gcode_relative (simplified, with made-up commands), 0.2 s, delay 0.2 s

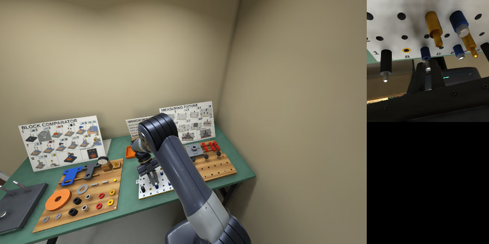R 376 197 39, -59 -23 -77, 37 -93 0, 13. Base. Camera 25 133 706, 76 -20 -61, -25 -97 0

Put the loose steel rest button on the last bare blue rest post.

G91 G1 X0.1 Y0.1 Z-3.1 A0.0 B0.0 C0.0 S0.3
